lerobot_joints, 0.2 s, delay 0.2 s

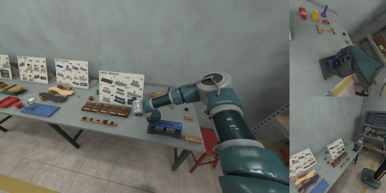R joints 97 20 -123 99 -111 89 -34, 533 -90 105, 0 -1 -100, 46 -89 1, 34, tips 15 22 125, 24 71 126, 6 71 126, -10 40 66, -22 39 59. Torso joints 737. Base. Camera 139 -8 666, 75 -5 -66, -7 -100 0
{"j1.pos": 97.0, "j2.pos": 19.6, "j3.pos": -123.2, "j4.pos": 98.9, "j5.pos": -111.4, "j6.pos": 88.8, "j7.pos": -33.9, "grip.pos": 36, "thumb_x.pos": 15.3, "thumb_y.pos": 21.9, "thumb_z.pos": 124.6, "index_x.pos": 23.7, "index_y.pos": 71.3, "index_z.pos": 125.7, "middle_x.pos": 6.4, "middle_y.pos": 71.2, "middle_z.pos": 125.6, "ring_x.pos": -9.6, "ring_y.pos": 40.4, "ring_z.pos": 65.9, "little_x.pos": -21.7, "little_y.pos": 39.2, "little_z.pos": 59.2, "t1.pos": 737.0, "forward.pos": 0.0, "left.pos": 0.0, "turn_left.pos": 0.0}

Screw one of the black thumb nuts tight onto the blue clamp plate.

{"j1.pos": 99.5, "j2.pos": 33.5, "j3.pos": -127.8, "j4.pos": 113.3, "j5.pos": -138.1, "j6.pos": 64.5, "j7.pos": -69.0, "grip.pos": 36, "thumb_x.pos": 15.2, "thumb_y.pos": 22.0, "thumb_z.pos": 124.6, "index_x.pos": 23.6, "index_y.pos": 71.2, "index_z.pos": 125.6, "middle_x.pos": 6.4, "middle_y.pos": 71.1, "middle_z.pos": 125.6, "ring_x.pos": -9.7, "ring_y.pos": 40.5, "ring_z.pos": 65.2, "little_x.pos": -21.5, "little_y.pos": 39.2, "little_z.pos": 59.3, "t1.pos": 739.4, "forward.pos": 0.1, "left.pos": 0.0, "turn_left.pos": 0.0}
